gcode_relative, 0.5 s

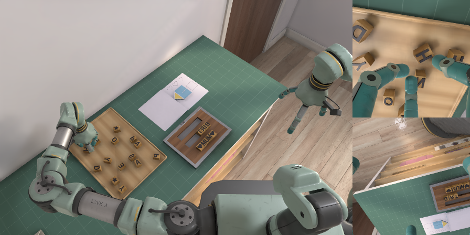R 423 -179 307, 0 0 -100, 0 100 0, 142, tips 0 -82 147, 71 41 147, -71 41 147. L 412 589 58, 0 0 -100, 7 100 0, 26, tips 0 40 147, 10 -6 147, -10 -6 147. Base. Camera -81 235 1046, 54 0 -84, 1 -100 1

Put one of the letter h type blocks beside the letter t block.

T2 G91 G1 X-0.5 Y3.8 Z-2.1 A-0.4 B0.2 C0.5 S25.5
